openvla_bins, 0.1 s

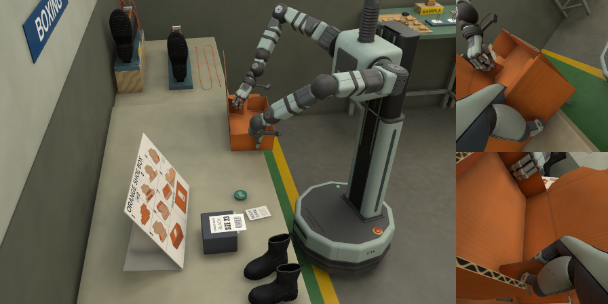R 52 -211 2114, -32 79 52, -42 37 -83, 0, tips 13 31 104, 18 40 105, 3 42 104, -10 44 101. L 124 -23 1892, 0 81 58, 7 58 -81, 5, tips 12 -35 104, 17 -53 104, 3 -54 104, -10 -54 102. Base. Camera 1890, -1 -81 -58

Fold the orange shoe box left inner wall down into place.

128 128 128 128 128 128 0 128 128 128 128 128 128 128 128 128 128 128 128 128 129 129 128 128 128 0 128 128 128 128 128 128 128 128 128 128 128 128 128 128 128
